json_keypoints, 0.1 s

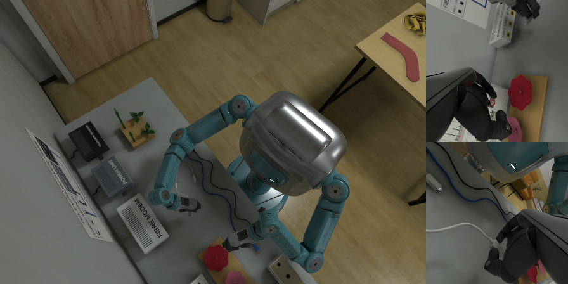R 515 -122 856, 14 22 -97, -76 65 4, 5, tips 18 32 107, 18 60 109, 6 45 62. L 496 129 952, 26 33 -91, -79 62 -1, 16, tips 17 -25 106, 17 -69 107, 6 -44 74. Base. Camera 641 37 2182, -31 -22 -93, -70 72 6
{"right": {"points": [498.0, -148.4, 972.0, 524.4, -130.0, 855.7, 505.4, -113.8, 856.7], "thumb": [17.7, 32.2, 106.9], "index": [18.0, 59.6, 108.7], "middle": [6.3, 44.9, 62.2]}, "left": {"points": [464.0, 90.1, 1060.5, 481.4, 140.3, 951.5, 509.6, 118.2, 951.7], "thumb": [16.7, -25.2, 106.0], "index": [17.1, -68.6, 107.5], "middle": [6.1, -43.6, 74.3]}, "base": [0.0, 0.0, 0.000]}

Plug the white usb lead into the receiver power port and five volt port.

{"right": {"points": [498.4, -140.7, 965.0, 521.8, -119.7, 848.8, 506.3, -107.0, 849.7], "thumb": [18.3, 42.6, 101.0], "index": [20.6, 46.6, 100.8], "middle": [6.3, 44.9, 62.4]}, "left": {"points": [463.9, 90.3, 1060.4, 481.3, 140.6, 951.3, 509.7, 118.3, 951.5], "thumb": [16.7, -24.7, 105.8], "index": [16.8, -68.7, 107.5], "middle": [6.1, -43.2, 74.4]}}
